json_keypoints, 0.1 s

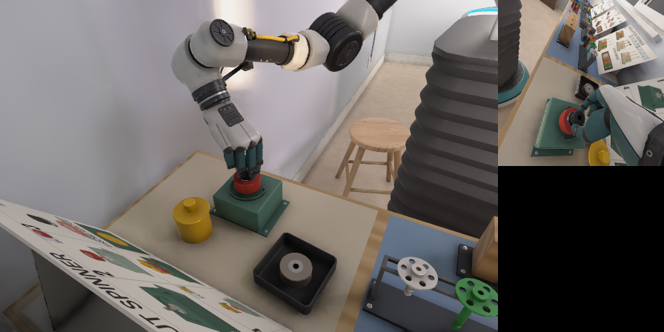R 528 -340 116, 0 -1 -100, 16 99 -1, 13, tips 14 25 124, 15 64 126, 7 44 73, -10 40 65, -22 39 58. Base. Camera 861 -9 486, -57 -55 -61, -65 76 -8
{"arm": {"points": [527.5, -339.6, 235.7, 525.0, -356.9, 115.8, 530.4, -323.9, 115.6], "thumb": [14.2, 25.5, 124.2], "index": [15.4, 64.0, 125.5], "middle": [6.5, 43.8, 72.7], "ring": [-9.5, 40.4, 64.8], "little": [-21.5, 39.5, 58.1]}, "base": [0.0, 0.0, 0.000]}

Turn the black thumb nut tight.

{"arm": {"points": [528.1, -340.5, 235.8, 522.6, -349.6, 115.9, 532.9, -332.5, 115.8], "thumb": [18.8, 58.9, 111.2], "index": [21.2, 32.5, 110.6], "middle": [6.5, 43.7, 69.8], "ring": [-9.5, 40.2, 61.9], "little": [-20.5, 39.4, 55.8]}, "base": [0.0, -0.2, 0.000]}
